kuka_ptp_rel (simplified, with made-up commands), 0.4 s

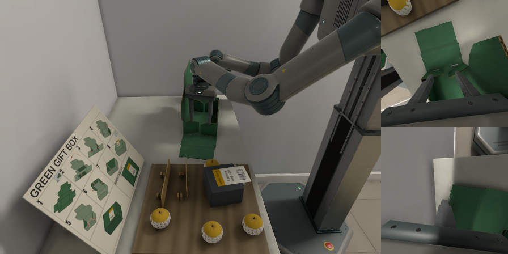R joints 8 11 8 96 -4 -97 -1, 517 -431 16, 11 -24 -96, 16 96 -22, 0. L joints 50 5 -71 75 49 -91 -44, 582 -49 85, -1 -1 -100, 96 -28 0, 71. Torso joints 927. Base. Camera 635 897 689, 0 -83 -56, -100 1 -1

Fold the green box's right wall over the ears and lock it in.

R: PTP_REL {A1 0.35, A2 -0.58, A3 1.21, A4 1.79, A5 2.45, A6 -1.98, A7 -0.50}
L: PTP_REL {A1 -0.01, A2 -0.23, A3 -0.02, A4 -0.08, A5 -0.05, A6 -0.03, A7 0.13}
L: GRIP(71.4)
